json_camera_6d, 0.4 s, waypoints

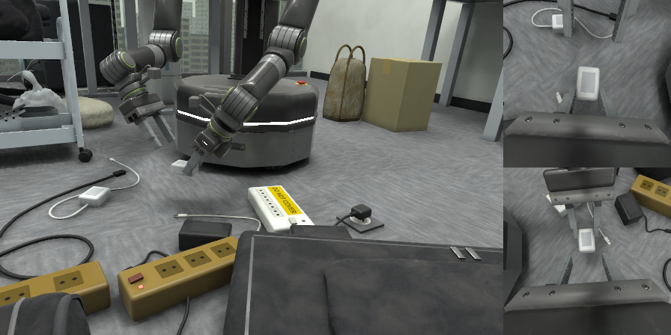R -223 -68 901, 50 86 12, -33 32 -89, 54. L -149 -2 897, -58 67 46, 32 -32 89, 39. Camera 433, 5 -93 -36
{"right": {"position": [-0.223, -0.068, 0.901], "rotation": [0.802, -0.406, -0.438, -0.325, 0.318, -0.890], "gripper": 0.054}, "left": {"position": [-0.149, -0.002, 0.897], "rotation": [-0.744, -0.667, 0.028, 0.325, -0.325, 0.888], "gripper": 0.039}}

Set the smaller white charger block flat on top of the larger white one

{"right": {"position": [-0.190, -0.010, 0.910], "rotation": [0.802, -0.405, -0.439, -0.326, 0.318, -0.890], "gripper": 0.054}, "left": {"position": [-0.149, -0.002, 0.897], "rotation": [-0.744, -0.668, 0.028, 0.325, -0.325, 0.888], "gripper": 0.028}}
